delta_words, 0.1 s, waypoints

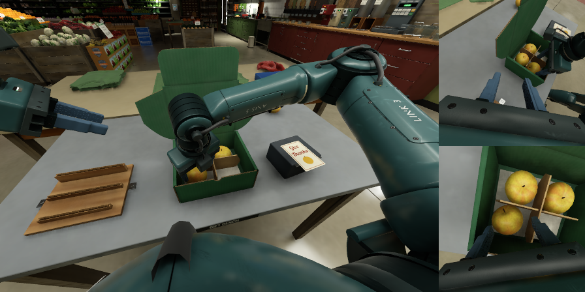R -61 332 259, -6 97 25, 78 -11 62, 74. L -262 180 264, 59 67 46, 62 0 -79, 44. Base. Head -13 43. Camera 414, 0 69 73, 100 0 0

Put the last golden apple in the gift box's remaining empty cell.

R right 2 up 23 tipaway 0 L right 0 B499500500 E500498
